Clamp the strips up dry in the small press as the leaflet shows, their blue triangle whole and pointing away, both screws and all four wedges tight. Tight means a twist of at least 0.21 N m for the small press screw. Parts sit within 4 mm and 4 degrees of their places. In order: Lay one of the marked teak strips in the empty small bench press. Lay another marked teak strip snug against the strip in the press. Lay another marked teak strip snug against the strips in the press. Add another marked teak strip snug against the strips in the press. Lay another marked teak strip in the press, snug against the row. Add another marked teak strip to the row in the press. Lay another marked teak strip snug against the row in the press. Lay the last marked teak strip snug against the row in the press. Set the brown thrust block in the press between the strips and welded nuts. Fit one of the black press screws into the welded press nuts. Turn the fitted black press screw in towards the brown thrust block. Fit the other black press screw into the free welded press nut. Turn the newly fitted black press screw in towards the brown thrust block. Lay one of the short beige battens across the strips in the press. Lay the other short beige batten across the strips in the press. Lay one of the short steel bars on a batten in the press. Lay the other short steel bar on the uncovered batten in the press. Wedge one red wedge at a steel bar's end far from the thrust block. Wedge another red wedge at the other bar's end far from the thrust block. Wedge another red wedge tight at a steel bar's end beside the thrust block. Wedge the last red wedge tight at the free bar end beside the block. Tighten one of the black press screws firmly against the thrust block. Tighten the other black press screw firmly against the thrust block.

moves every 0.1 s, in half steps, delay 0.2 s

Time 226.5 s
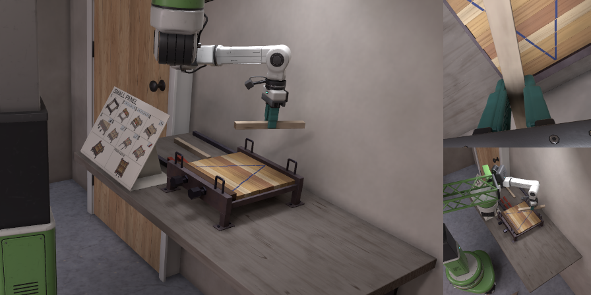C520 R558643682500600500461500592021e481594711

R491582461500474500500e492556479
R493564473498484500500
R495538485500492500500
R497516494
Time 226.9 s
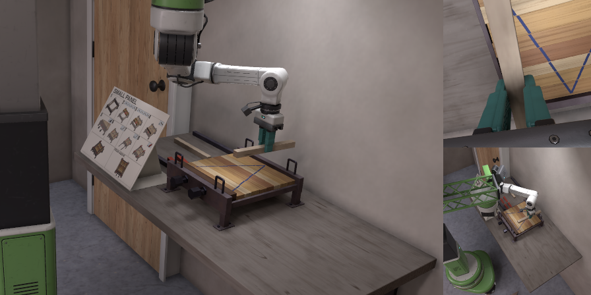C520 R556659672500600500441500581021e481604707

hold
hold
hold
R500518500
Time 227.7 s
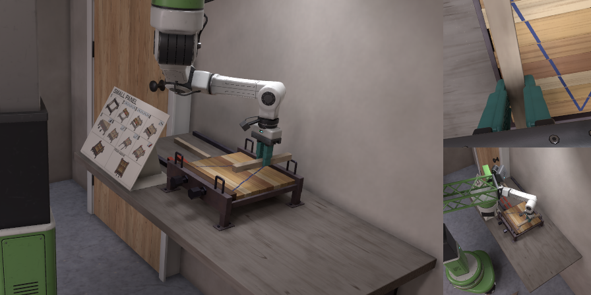C520 R555672671500600500438500579021e479610704

R500548500
R500538500e499510494
R500530500500498500510
R500518498500500500509
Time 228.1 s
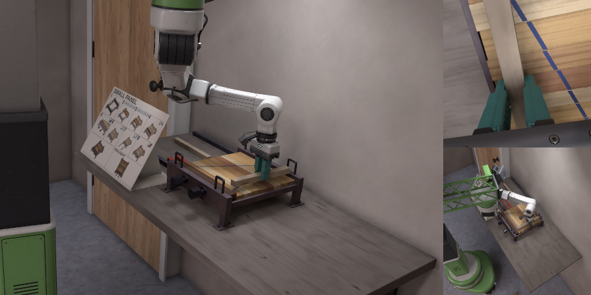C520 R555683671500600500438500579021e479615701

hold
R500498500500500500500
hold
hold
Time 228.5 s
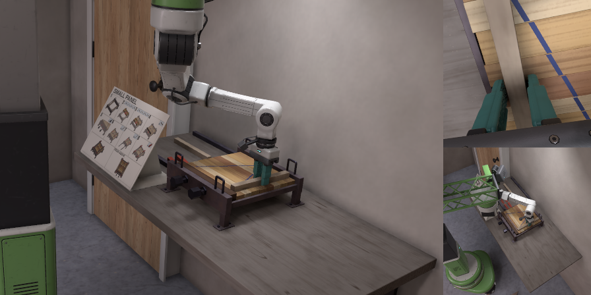C520 R555686671500600500438500578030e479616701

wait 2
R500480500
R500460500
R500450500
R498456500
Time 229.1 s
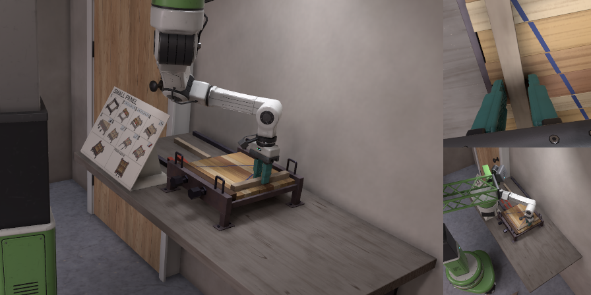C520 R555682671500600500438500578030e479614701

R500474500
hold
hold
hold
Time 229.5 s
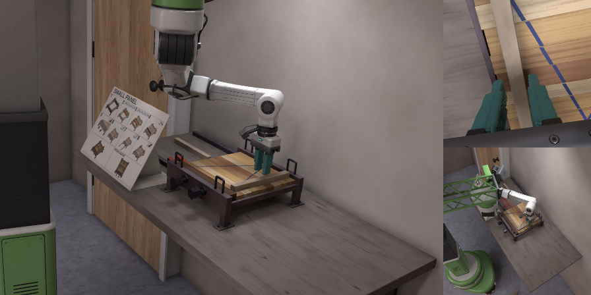C520 R555676671500600500438500578030e479612703

R500498500 B500501501
B500506502
B500513504
B499519507
B499525509
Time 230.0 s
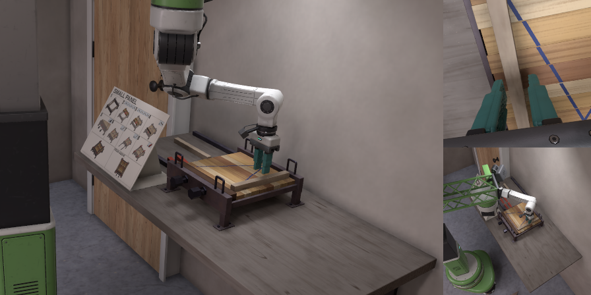C520 R554676674500600500437500578030e477612706

B499531511
B498536513
B498541515
B498545517
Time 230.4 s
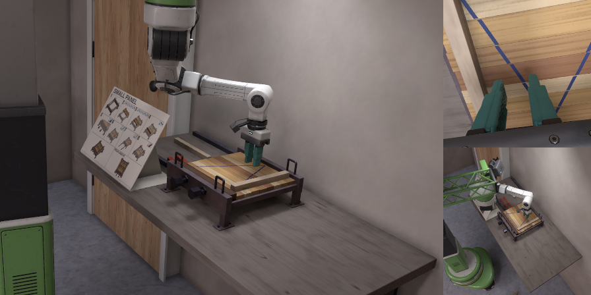C520 R545676691500600500435500576030e467612720

B498548518
B497551519
B497553519
B497554520
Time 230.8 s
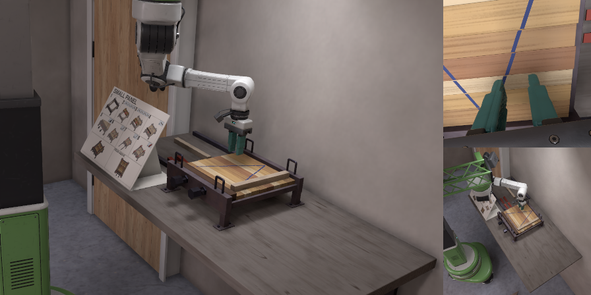C520 R529676717500600500431500572030e450612741

B498555520
B498554520
B497553519
B497550518
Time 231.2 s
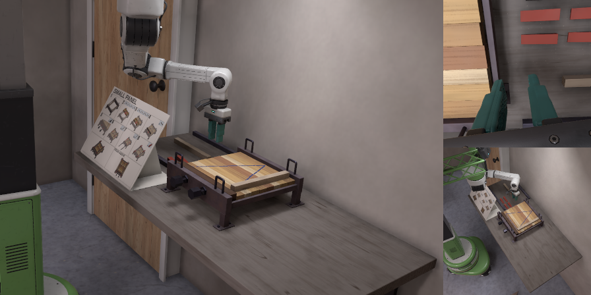C520 R510676746500600500426500568030e430612765

B498547517
B498544517
B498540515
B498535513
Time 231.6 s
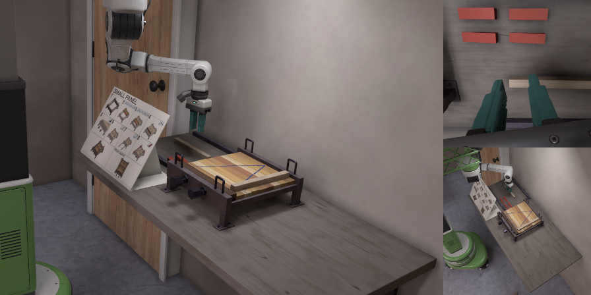C520 R492676770500600500423500564030e411612785

B499529511
B500523508
B500517506
B499511504
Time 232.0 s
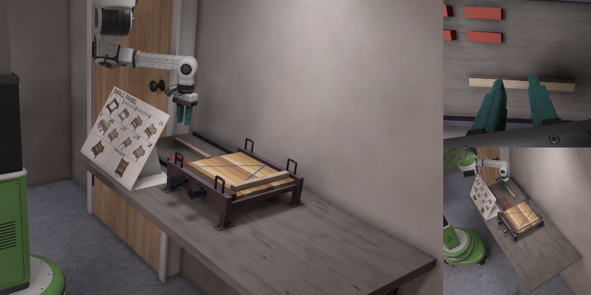C520 R480676783500600500421500561030e400612795

hold
R500500498
hold
hold
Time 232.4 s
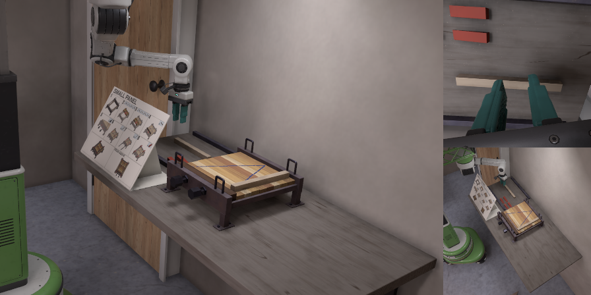C520 R477676787500600500420500561030e395612799

hold
hold
R508508502500520500503
R516516507500540500500
R517518509500552500500
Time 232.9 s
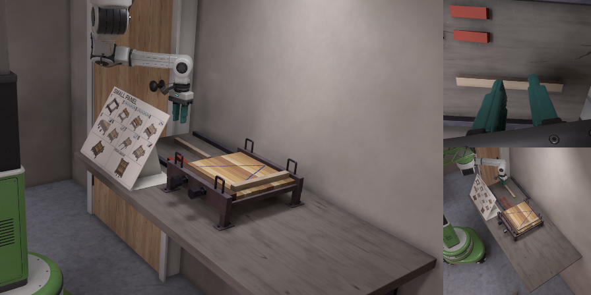C520 R477676787500600500421500562030e396612800

R517518509500556500500
R516516507500558500500
R516516507500560500500
R516514507500560500500e523478515
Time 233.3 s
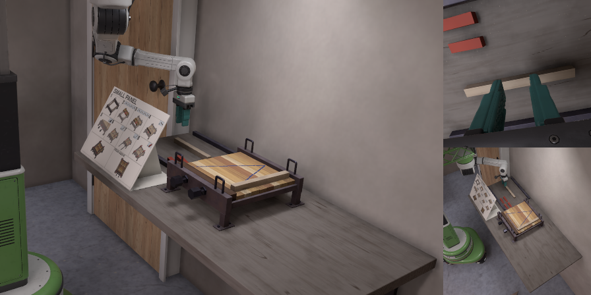C520 R481680789500600500450500586033e401609802

R516514507500558500500e523478515
R514514507500558500500e523480513
R514514507500558500500e521484509
R516514505500558500500e521484509
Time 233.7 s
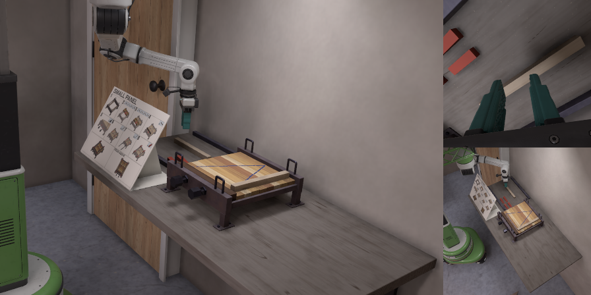C520 R484683790500600500490500599033e406605805

R514514505500558500500
R514514507500558500500
R515514509500558498500
R516516507500560500500
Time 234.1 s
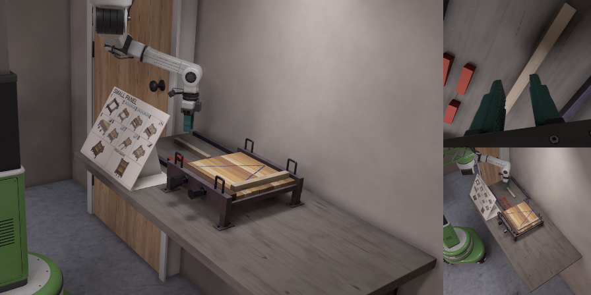C520 R487686792500600500532500595033e411602807

R518518507500558500500
R518518507500552500500
R516516507500544500500
R510510505500528500500
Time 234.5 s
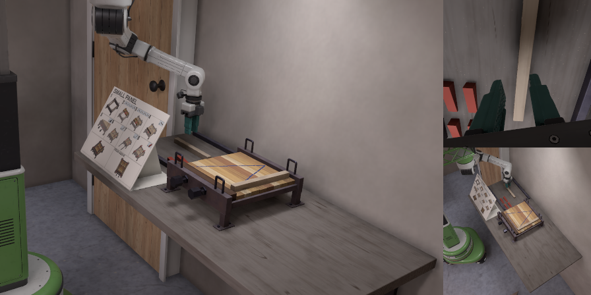C520 R490689793500600500564500577033e414601807

Re506494502
hold
hold
hold
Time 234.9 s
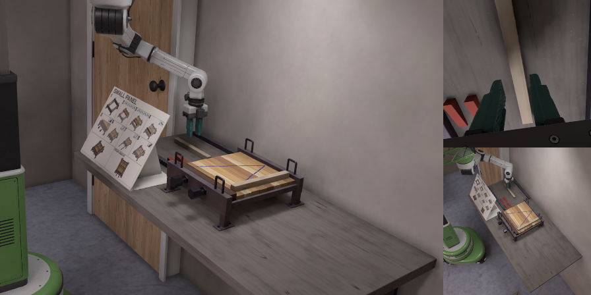C520 R492692794500600500579500561033e418600808

R500516500
R500534502
R498550502
R498554502
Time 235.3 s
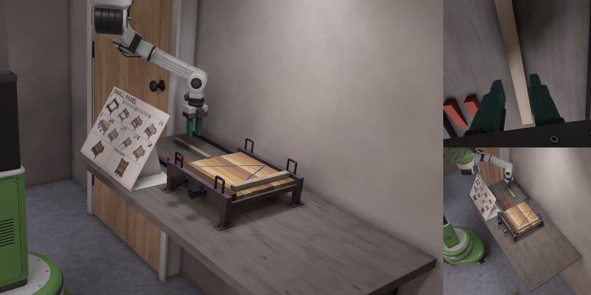C520 R492693794500600500579500562033e418600808

R498550500
R500540500
R500532500
R500528500
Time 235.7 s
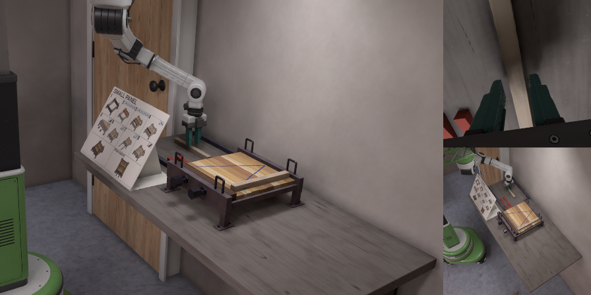C520 R492703795500600500579500562033e419607805

R498518500
hold
hold
R500498500500500500467
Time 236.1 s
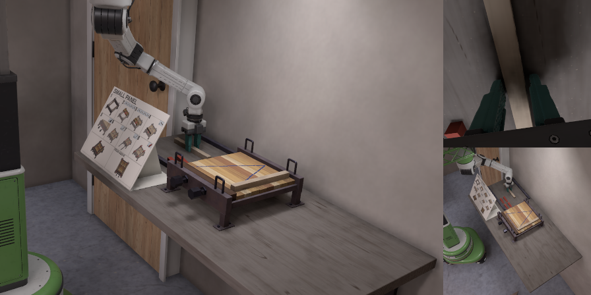C520 R492709795500600500579500562033e420610803

hold
hold
hold
hold
hold
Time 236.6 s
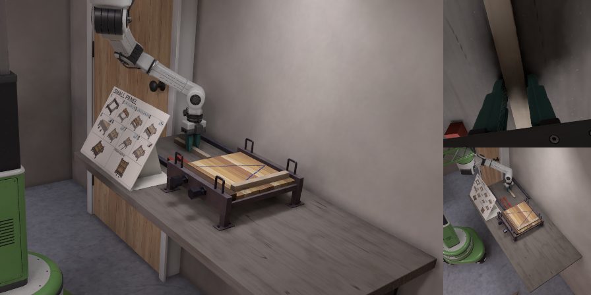C520 R492709795500600500579500562023e420610803

R500496500
R500478500e497482510
R500454500e493468516
R500430500e487458519
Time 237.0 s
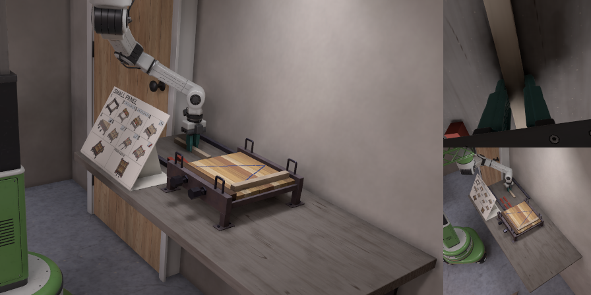C520 R492708795500600500579500562021e420609804

R500418500e485454521
R500426500e487462517
R500446498e491468513
R500472498e496484506
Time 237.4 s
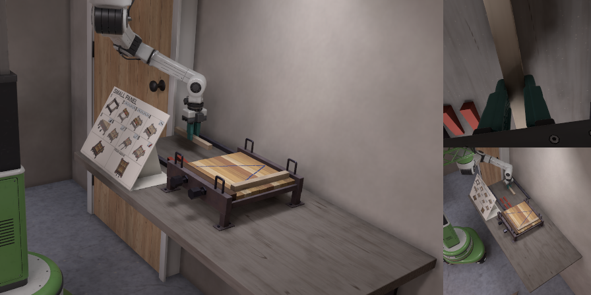C520 R492694795500600500579500562021e418602807

Re498494502
R500498500
hold
hold
R507492478500492500500
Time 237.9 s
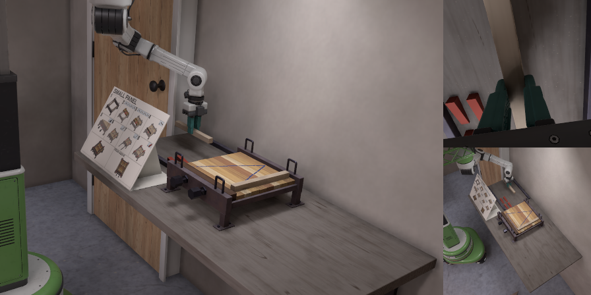C520 R492689795500600500579500562021e417598808

R515482455500482500500
R524470429500470500500
R531460414500458500500
R534452404500448500500e547510493
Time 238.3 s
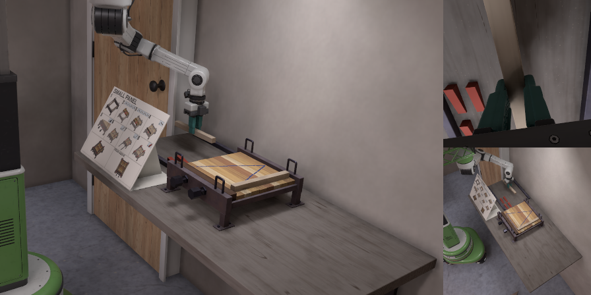C520 R495686787500600500571500571021e420599808

R534448402500444500500e555510491
R534448404500440500500
R532450406500438500500
R532454410500438500500
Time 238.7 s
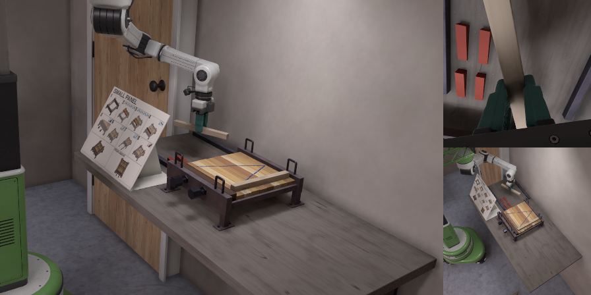C520 R502676767500600500538500593021e431602806

R531456412500440500500
R532460410500440500500e570522466
R532464408500440500500e575522460
R532472406500438500500e575526452
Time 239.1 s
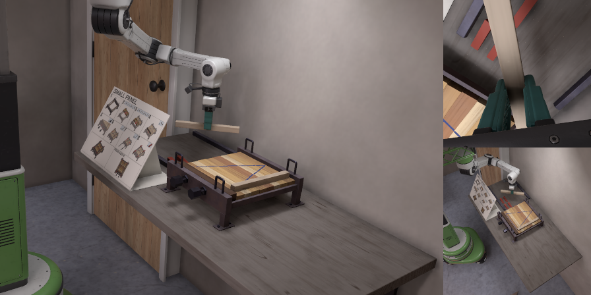C520 R508666748500600500495500600021e444607800

R534480404500440500500e577528445
R534490400500444498500e574530438
R534502404500450498500e568530434
R527510423500462500500e549524445
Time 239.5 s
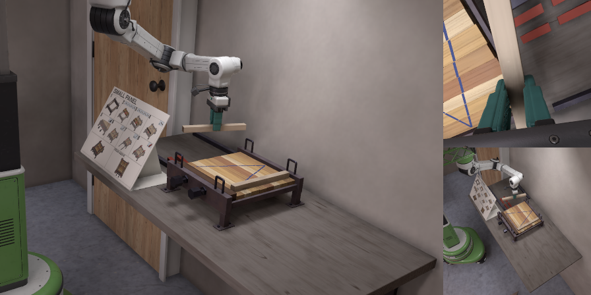C520 R515662728500600500454499589021e461613788

R517512447498476500500e532516462
R510508473e513510481
hold
hold
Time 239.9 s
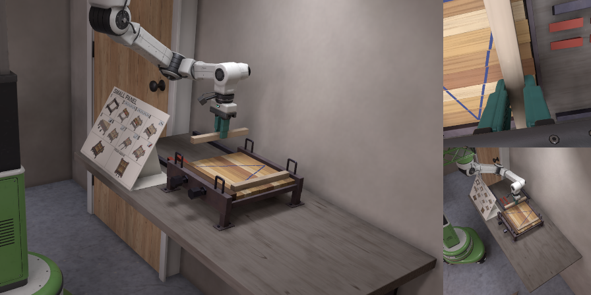C520 R519664716500600500438500578021e468616780

hold
R498518500
R498540502
R498560502
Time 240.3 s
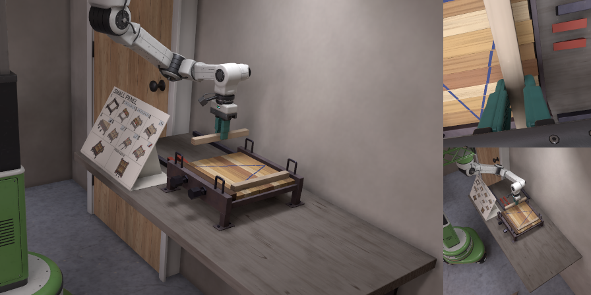C520 R520666715500600500438500578021e468617779

R498568502
R500564500e486520493
R500550500
R500538500
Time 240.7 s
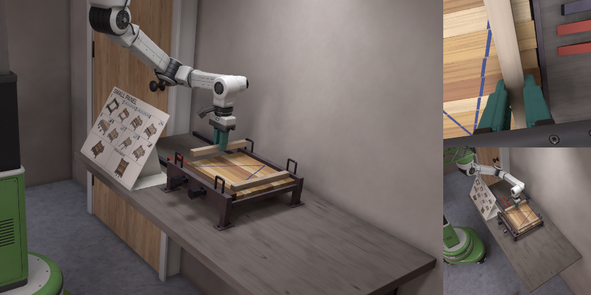C520 R519679716500600500438500579021e464622778

R500530500500498500510
R500518500500500500509
hold
hold
